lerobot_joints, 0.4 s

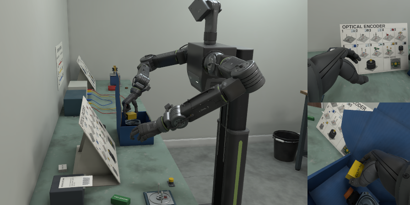R joints 71 45 -95 122 38 -53 78, 451 -43 143, -9 26 -96, 95 32 0, 30, tips 13 9 104, 13 66 105, 5 38 52, -8 36 47, -18 35 43. L joints 9 95 -45 116 108 3 21, 451 333 170, 22 -63 -74, -97 -21 -11, 50, tips 13 -8 105, 20 -70 105, 5 -71 105, -8 -34 56, -18 -33 50. Torso joints 783. Base. Camera 625 1557 655, -18 -95 -26, -98 18 2
{"right_j1.pos": 71.0, "right_j2.pos": 45.2, "right_j3.pos": -95.0, "right_j4.pos": 121.7, "right_j5.pos": 37.7, "right_j6.pos": -53.4, "right_j7.pos": 77.7, "right_grip.pos": 38, "right_thumb_x.pos": 13.5, "right_thumb_y.pos": 9.0, "right_thumb_z.pos": 104.2, "right_index_x.pos": 12.7, "right_index_y.pos": 66.0, "right_index_z.pos": 105.1, "right_middle_x.pos": 5.1, "right_middle_y.pos": 38.1, "right_middle_z.pos": 52.4, "right_ring_x.pos": -8.2, "right_ring_y.pos": 36.4, "right_ring_z.pos": 46.8, "right_little_x.pos": -18.3, "right_little_y.pos": 34.8, "right_little_z.pos": 42.6, "left_j1.pos": 8.8, "left_j2.pos": 94.8, "left_j3.pos": -44.5, "left_j4.pos": 116.2, "left_j5.pos": 107.9, "left_j6.pos": 2.7, "left_j7.pos": 20.8, "left_grip.pos": 62, "left_thumb_x.pos": 13.1, "left_thumb_y.pos": -8.1, "left_thumb_z.pos": 104.8, "left_index_x.pos": 19.6, "left_index_y.pos": -70.3, "left_index_z.pos": 105.1, "left_middle_x.pos": 4.9, "left_middle_y.pos": -70.9, "left_middle_z.pos": 105.3, "left_ring_x.pos": -8.4, "left_ring_y.pos": -33.7, "left_ring_z.pos": 55.7, "left_little_x.pos": -18.3, "left_little_y.pos": -32.8, "left_little_z.pos": 49.8, "t1.pos": 782.8, "forward.pos": 0.0, "left.pos": 0.0, "turn_left.pos": 0.0}

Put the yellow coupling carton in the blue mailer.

{"right_j1.pos": 71.0, "right_j2.pos": 44.0, "right_j3.pos": -95.0, "right_j4.pos": 121.0, "right_j5.pos": 37.8, "right_j6.pos": -53.3, "right_j7.pos": 77.5, "right_grip.pos": 19, "right_thumb_x.pos": 13.9, "right_thumb_y.pos": 22.0, "right_thumb_z.pos": 103.5, "right_index_x.pos": 13.8, "right_index_y.pos": 54.4, "right_index_z.pos": 103.7, "right_middle_x.pos": 5.1, "right_middle_y.pos": 38.1, "right_middle_z.pos": 52.3, "right_ring_x.pos": -8.2, "right_ring_y.pos": 36.5, "right_ring_z.pos": 46.5, "right_little_x.pos": -18.1, "right_little_y.pos": 34.8, "right_little_z.pos": 42.6, "left_j1.pos": 8.9, "left_j2.pos": 94.7, "left_j3.pos": -44.6, "left_j4.pos": 116.1, "left_j5.pos": 107.8, "left_j6.pos": 2.7, "left_j7.pos": 20.9, "left_grip.pos": 62, "left_thumb_x.pos": 13.1, "left_thumb_y.pos": -8.2, "left_thumb_z.pos": 104.8, "left_index_x.pos": 19.7, "left_index_y.pos": -70.2, "left_index_z.pos": 105.1, "left_middle_x.pos": 4.9, "left_middle_y.pos": -70.8, "left_middle_z.pos": 105.3, "left_ring_x.pos": -8.4, "left_ring_y.pos": -33.6, "left_ring_z.pos": 55.7, "left_little_x.pos": -17.9, "left_little_y.pos": -32.6, "left_little_z.pos": 49.1, "t1.pos": 782.8, "forward.pos": 0.0, "left.pos": 0.0, "turn_left.pos": 0.0}
